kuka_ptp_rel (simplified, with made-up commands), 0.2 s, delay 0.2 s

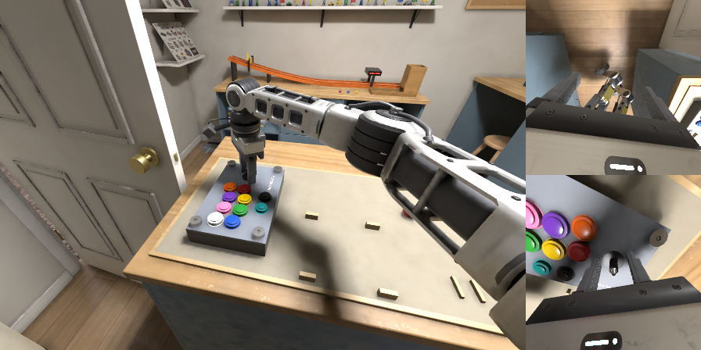R joints 85 18 -80 51 81 -93 -61, 592 -154 68, 0 0 -100, 100 6 0, 47. L joints 113 95 -83 133 -70 113 -93, 250 359 194, 0 0 -100, 71 -70 0, 110. Torso joints 389. Base. Camera 122 -29 418, 76 -27 -59, -34 -94 0

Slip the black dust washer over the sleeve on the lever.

R: PTP_REL {A1 1.96, A2 0.53, A3 1.00, A4 0.95, A5 0.53, A6 -2.52, A7 0.38}
L: PTP_REL {A1 0.03, A2 0.08, A3 0.03, A4 0.06, A5 0.03, A6 0.02, A7 -0.01}
